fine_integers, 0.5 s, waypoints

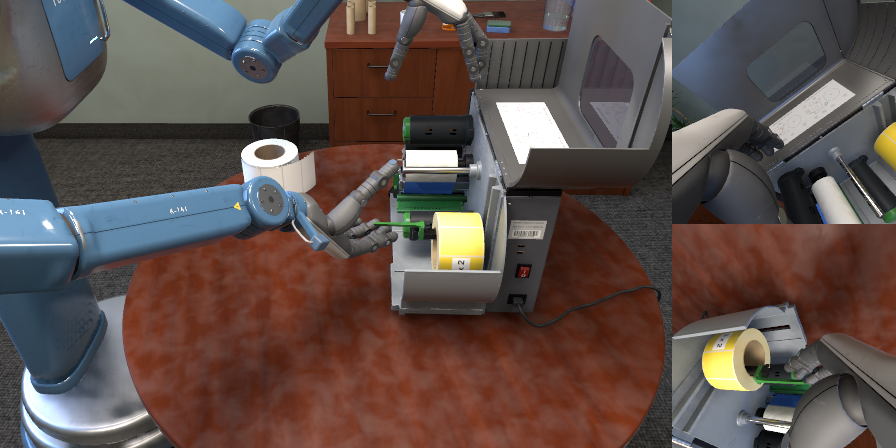R 763 -205 236, 78 61 11, 0 17 -98, 136, tips 21 -17 175, 30 150 176, 6 151 177, -18 152 172, -40 149 145. L 850 35 386, 0 0 -100, -100 0 0, 136, tips 21 15 175, 30 -148 177, 6 -149 178, -18 -150 173, -40 -147 146. Camera 736 -1043 822, -7 80 -60, 100 6 -3
76250,-20522,23551,-12942,7440,-6278,13630,2140,-1743,17462,3012,15031,17625,594,15056,17748,-1796,15173,17195,-3957,14863,14470,84978,3528,38596,-22209,22219,48,13630,2133,1545,17529,2993,-14846,17697,570,-14899,17792,-1782,-14996,17259,-3989,-14702,14587

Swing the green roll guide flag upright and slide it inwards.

77091,-20286,28753,-12971,7347,-6259,13630,2219,-1769,17414,3023,15061,17657,597,15076,17745,-1799,15176,17191,-3999,14816,14553,84961,3531,38609,-22202,22224,16,13630,2133,1545,17529,2994,-14846,17697,570,-14899,17792,-1782,-14996,17259,-3989,-14702,14587
